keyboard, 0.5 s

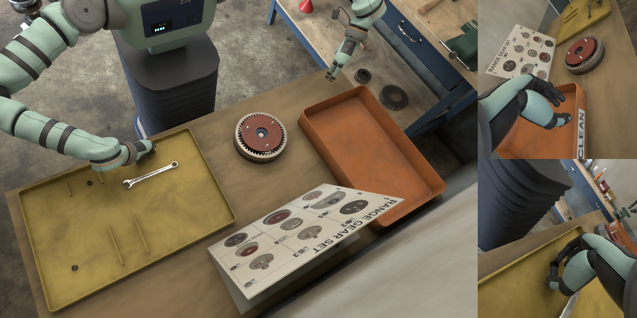R -183 881 401, 0 100 0, 71 0 71, 4, tips 15 27 90, 15 49 91, 5 36 59. L 382 722 653, 1 100 0, 38 0 93, 20, tips 12 -23 104, 20 -55 106, 6 -56 105. Base. Camera 890, 11 90 42, 99 -12 0

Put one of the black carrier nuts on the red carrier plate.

R> d22 r90 w7 e1 x3 middle 0 0 -2
